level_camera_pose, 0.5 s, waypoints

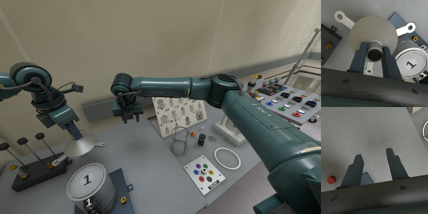R -130 350 413, -7 94 33, 98 1 18, 42. L -294 307 290, 6 100 7, 82 -1 -57, 27. Base. Camera 572, 0 56 83, 100 0 0
R467587353493594533598501518042 L427577323506600507582499443027 B500500500

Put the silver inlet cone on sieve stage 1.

L424574312507600507582499442017
